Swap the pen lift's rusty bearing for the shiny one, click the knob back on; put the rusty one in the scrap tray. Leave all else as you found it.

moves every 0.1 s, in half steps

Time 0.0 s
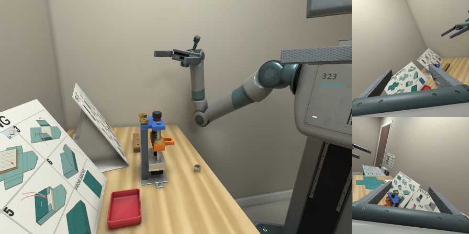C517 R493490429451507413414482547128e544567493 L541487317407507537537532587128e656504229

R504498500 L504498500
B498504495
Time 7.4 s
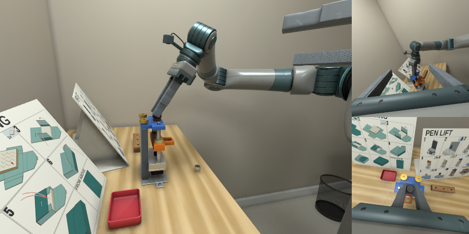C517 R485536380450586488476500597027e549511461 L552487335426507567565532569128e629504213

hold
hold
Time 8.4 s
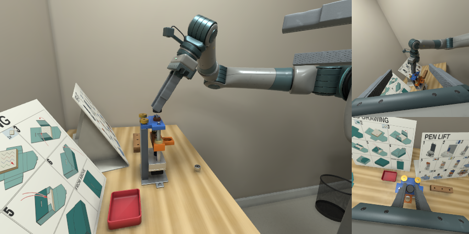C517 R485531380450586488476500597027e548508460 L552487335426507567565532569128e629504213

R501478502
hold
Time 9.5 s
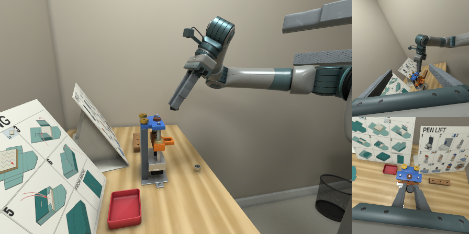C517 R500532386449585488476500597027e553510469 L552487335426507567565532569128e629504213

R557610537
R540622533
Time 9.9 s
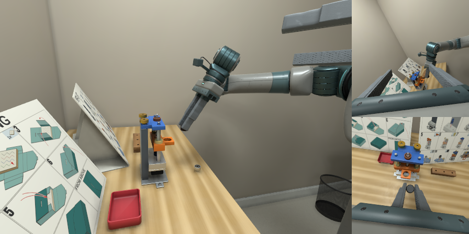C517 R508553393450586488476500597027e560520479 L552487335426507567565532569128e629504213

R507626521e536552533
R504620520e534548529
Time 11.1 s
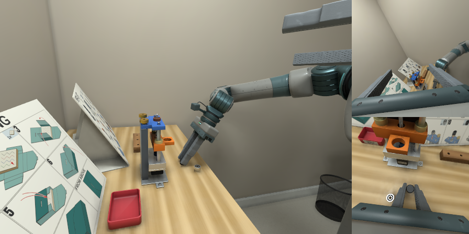C517 R509586397450586488476500597027e568534486 L552487335426507567565532569128e629504213

R502498499 L467518525499486483485
L450526541498478475500
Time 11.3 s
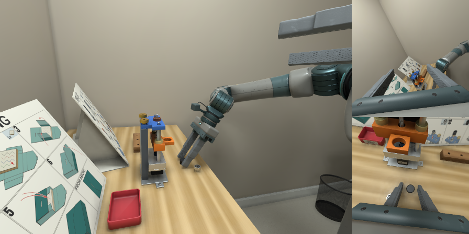C517 R509587397450586488476500597050e568534486 L550489337424510564564529571113e625503216

R503494503 L440532547498474470491
R510476504 L438534548497470468500
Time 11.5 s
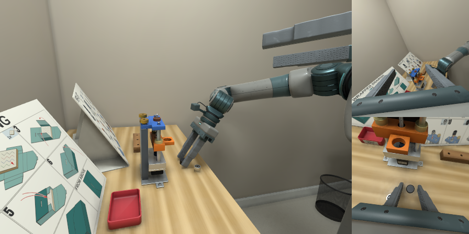C517 R509587397450586488476500597050e568534486 L546491340421516560562525575104e616500222

R521454504 L438536548498470466491
R534438498 L435538552498470464500
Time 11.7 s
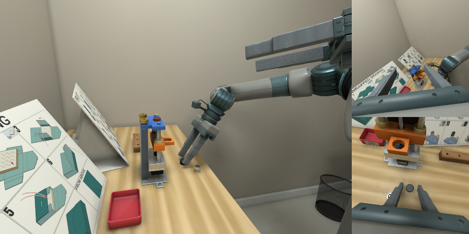C517 R510583397450586488476500597050e568533486 L538495346418526551556518581095e607497230

R545436489 L430540554498470464490
R563442475 L427544557496468465500
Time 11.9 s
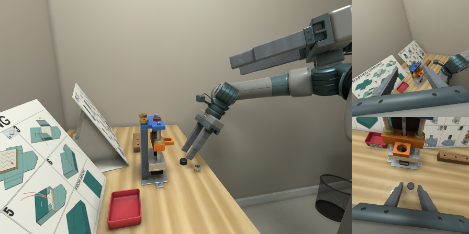C517 R514578397450586488476500597050e568531487 L532499351417536543550512586085e599493240

R577446461501498497500 L426542560496468465491
R583454454 L429542558496470465500
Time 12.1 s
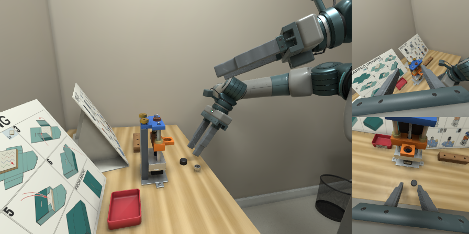C517 R520573394450586488476500597050e566530485 L525503356418546535543509590076e592490251

R573464456501498497500e466492456 L432540555498470466491
R546490465 L435540552498470466500
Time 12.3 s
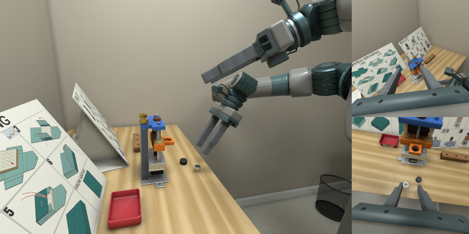C517 R527569390451586488475500597050e563529481 L518507361421555527535505593067e587487261

R516514476 L436538553498468466491
R499522487 L436536553498470466500
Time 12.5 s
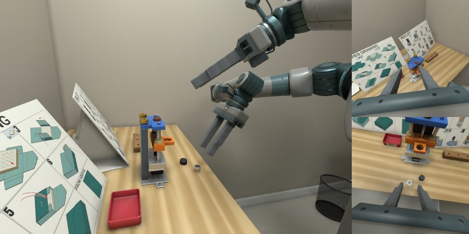C517 R529570388451586488475500597050e561530478 L512511366425563519527502596058e583485273

L437538555498470466491
L440538552497470467500
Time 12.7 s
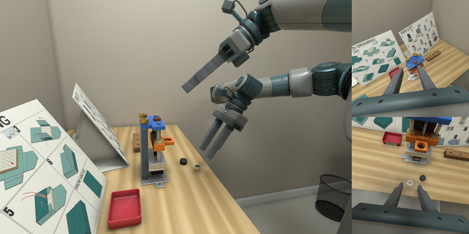C517 R528572387451587488475500597050e561531478 L506514371431572512518500598049e580484284

L442536549497472468496
L451536538498476475500
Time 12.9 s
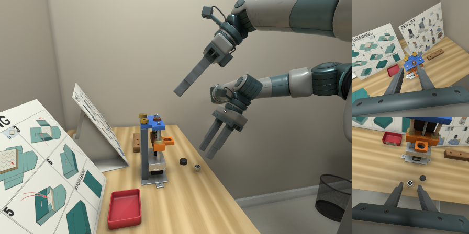C517 R528572387451587488475500597050e561531478 L501518376439579505509500600045e578483297

L457536527499484483500
L463538516501490491500
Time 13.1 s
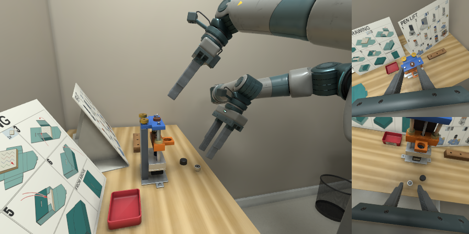C517 R528572387451587488475500597050e561531478 L497521379444583501503501600045e578484307

L468538507
L478526500
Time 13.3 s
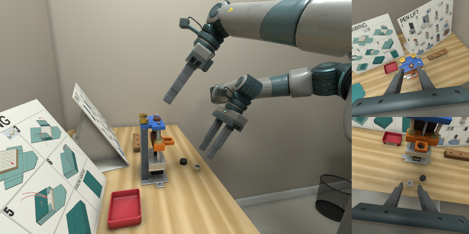C517 R528572387451587488475500597050e561531478 L494524380446584500501500600045e578486311

hold
hold
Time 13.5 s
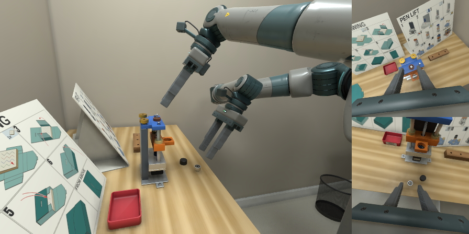C517 R528572387451587488475500597050e561531478 L492527380445584500501500600045e577487312

hold
hold
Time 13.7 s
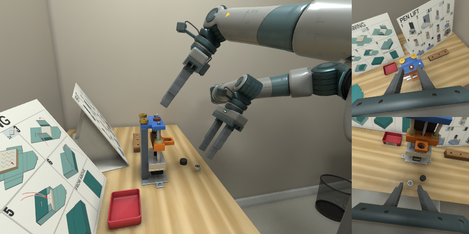C517 R528572387451587488475500597050e561531478 L492527380445584500501500600045e577487312

hold
R503498497
L506496498
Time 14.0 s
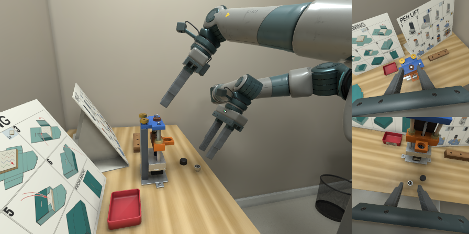C517 R528572387451587488475500597050e561531478 L492527380445584500501500600045e577487311

hold
hold
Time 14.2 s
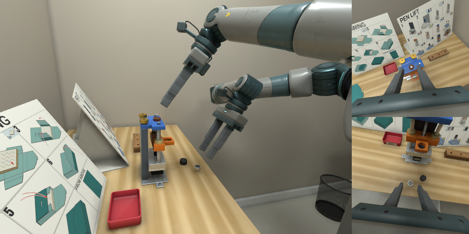C517 R528572387451587488475500597050e561531478 L492527380445584500501500600045e577487311

hold
R490516496500500500493 L492516501500500500494
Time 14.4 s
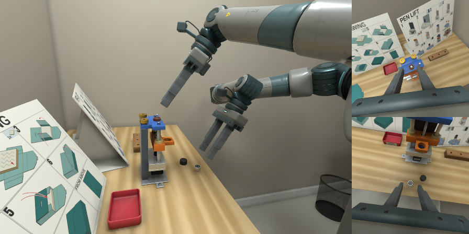C517 R528572387451586488475500597047e561531478 L492527380445584500501500600041e577487311

R475532493500500500492 L481534502500500500493
R473540492 L477544503
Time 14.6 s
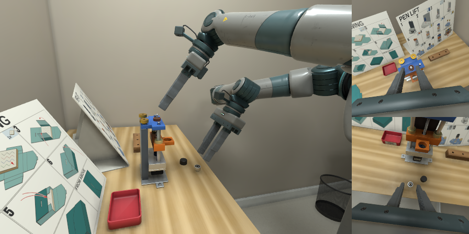C517 R525576386452587488475500597042e561532477 L490531381445584500501500600038e577488312

R475534493 L479536502
R484528494 L483526501
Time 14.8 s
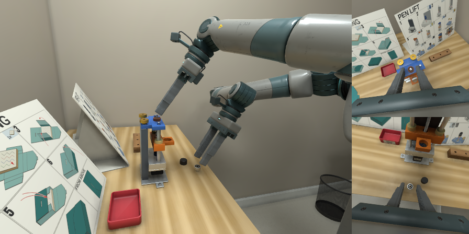C517 R523579386452587488475500597042e562534477 L488534381445584500501500600038e577491314

R487524495 L487522499
R489524494 L486522497
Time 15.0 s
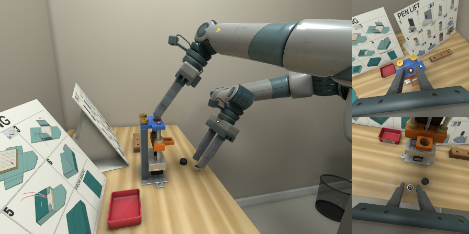C517 R522581385452587488475500597042e562535477 L486536381445584500501500600038e577492315

R488524497 L488522498
R492516497 L493516499
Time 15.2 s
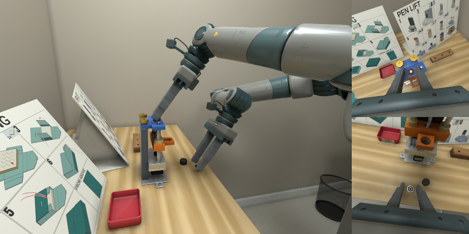C517 R521584385452587488475500597042e562536476 L485538381445584500501500600038e577493316

hold
hold
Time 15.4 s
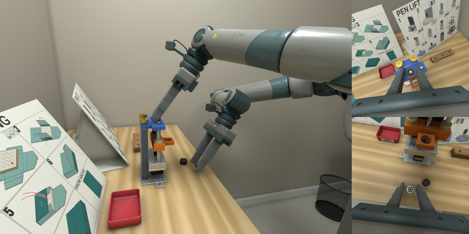C517 R520584385452587488475500597042e562537476 L485539381445584500501500600038e577494316

R502496499500500500460 L504496498501500502462
R502496499500500500460
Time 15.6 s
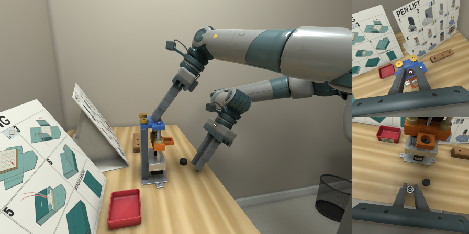C517 R520584385452587487475500597023e562537476 L485539381445583500501500600022e577494316

R502498499500500500476
hold
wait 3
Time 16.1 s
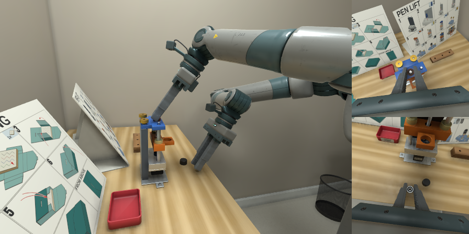C517 R520584385452587487475500597022e562537476 L485539381445583501501500600022e577494316

hold
L502482499
L502468499
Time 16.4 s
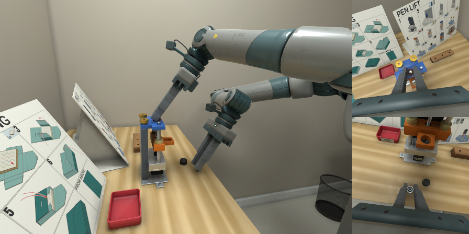C517 R520584385452587487475500597022e562537476 L485538381445583501501500600022e577494316

L504456498
L503454497500500500500
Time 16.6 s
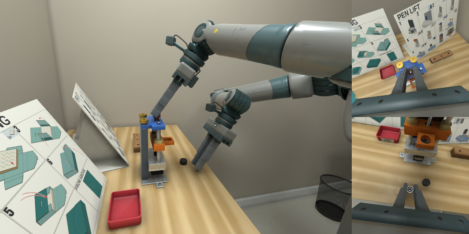C517 R520584385452587487475500597022e562537476 L485535381445583501501500600022e577492317

L503448497
R501492497 L502446490500502500500
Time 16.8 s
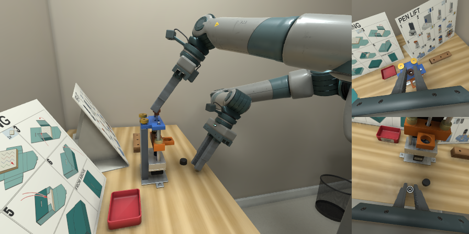C517 R520584385452587487475500597022e562537476 L485531381445584501501500600022e577489318

R499470498 L494456461500508500500
R497442497 L487468425500514500500
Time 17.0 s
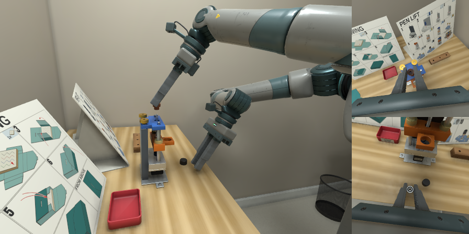C517 R520583385452587487475500597022e562536476 L484526380445584501503500600022e578487316

R487414495e480452493 L480480393500522500500
R475394493e475444487 L479488379502524499500
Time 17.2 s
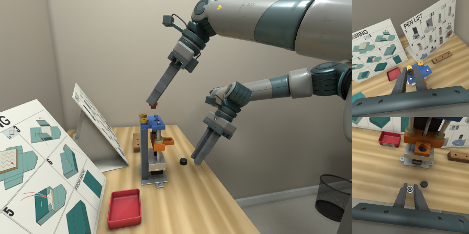C517 R519576385452587487475500597022e560533476 L482524371445584504508500600022e577487308

R465380495e472438481 L477492375500526500500
R464374496e473438477 L477492375500524500500
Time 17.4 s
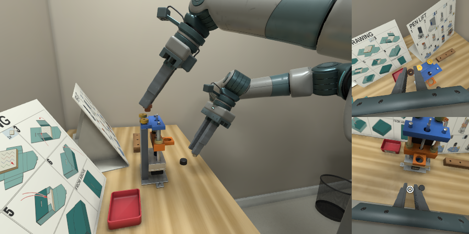C517 R516566384452587487475500597022e558527474 L480524359446584509516500599022e577488297

R459370496e473434477 L477492379500526500500
R455370497 L479494385500524500500
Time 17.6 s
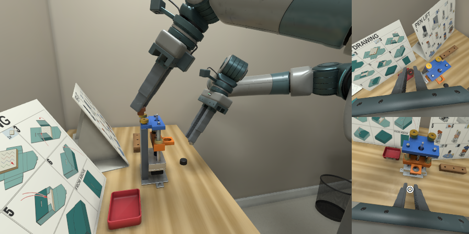C517 R512555384452587487475500597022e556521472 L477523349447584513524500597022e578490289

R451372497500502500500 L484494402500522500500
R445376498 L489494424500516500500
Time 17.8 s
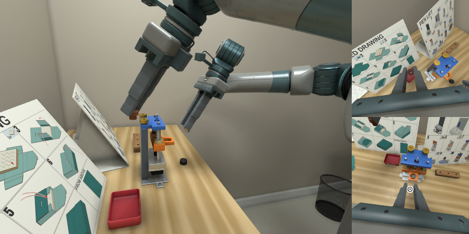C517 R508543384452587487475500597022e553515470 L475523339448584517531500595022e579491283

R432386494 L495494457
R418398491
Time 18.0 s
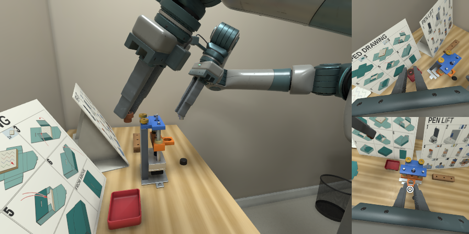C517 R502533383453587488476500597022e551510467 L474523334449584519535500594022e580491280

R410424484
R413452480 L504498498
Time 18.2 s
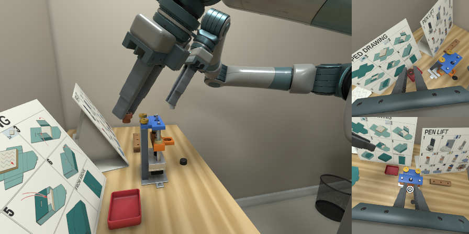C517 R494525382453587488476501597022e549506462 L474523334449584519535500594022e580491280

R433488481
R458514488
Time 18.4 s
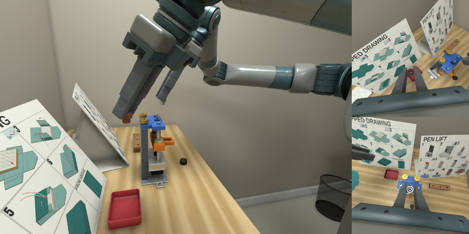C517 R487523381453587488476501597022e548504458 L474523334449584519535500594022e580491280

R482526493
R495526498
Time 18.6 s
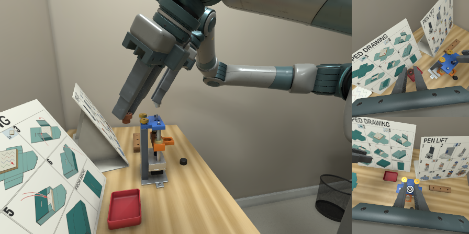C517 R484526380452587488476500597022e547505457 L474523334449584519535500594022e580491280

R502520499
R504518498
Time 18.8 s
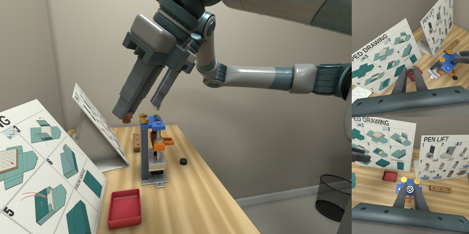C517 R484528380452587488476500597022e548507458 L474523334449584519535500594022e580491280

hold
R504504498
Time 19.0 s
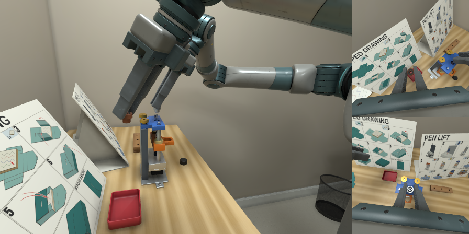C517 R484530380452587488476500597022e548507458 L474523334449584519535500594022e580491280

hold
hold
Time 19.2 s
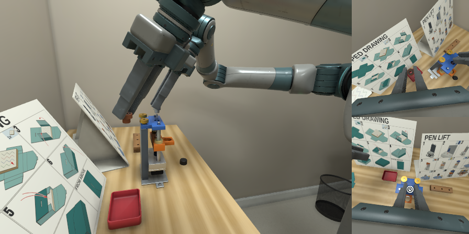C517 R484530380452587488476500597022e548508458 L474523334449584519535500594022e580491280

hold
hold
R502506499 L504498498
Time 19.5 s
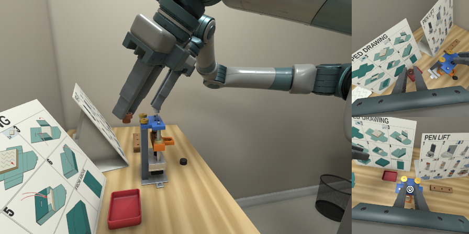C517 R484530380452587488476500597022e548508458 L474523334449584519535500594022e580491280

R504514498
R504522498
